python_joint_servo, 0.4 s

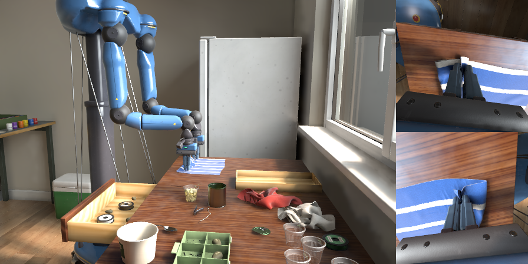R joints -14 -4 92 0 -88 -75, 394 -135 766, 0 0 -100, -100 1 0, 5. L joints -21 -2 90 0 -88 -70, 396 94 765, 0 0 -100, 100 -1 0, 10. Torso joints 737. Base. Camera 715 -1664 1215, -17 97 -17, 99 17 0
right.servo_j([-0.251, -0.077, 1.613, 0.002, -1.540, -1.311])
right.gripper.move(0.005)
left.servo_j([-0.366, -0.038, 1.572, 0.003, -1.538, -1.215])
left.gripper.move(0.010)
torso.move(0.737)
base.move(0.000, 0.000, 0.000)

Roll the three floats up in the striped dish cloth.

right.servo_j([-0.250, -0.075, 1.610, 0.002, -1.539, -1.312])
right.gripper.move(0.001)
left.servo_j([-0.365, -0.036, 1.569, 0.003, -1.537, -1.216])
left.gripper.move(0.001)
